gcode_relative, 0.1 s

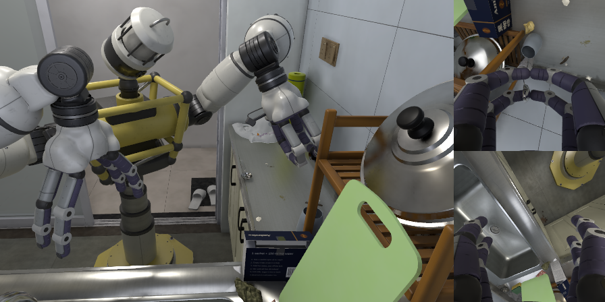R 614 -308 192, 0 0 -100, -45 90 0, 202, tips 29 -117 235, 29 116 235, -29 116 235, -29 -116 235. L 796 245 241, 47 23 -85, -80 52 -31, 0, tips 29 13 210, 29 -10 210, -29 -13 211, -29 13 211. Camera 1271 -437 678, -69 55 -46, 61 79 3

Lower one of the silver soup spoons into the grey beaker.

T2 G91 G1 X1.4 Y0.0 Z-8.2 A-0.5 B-0.4 C0.1 S0.3
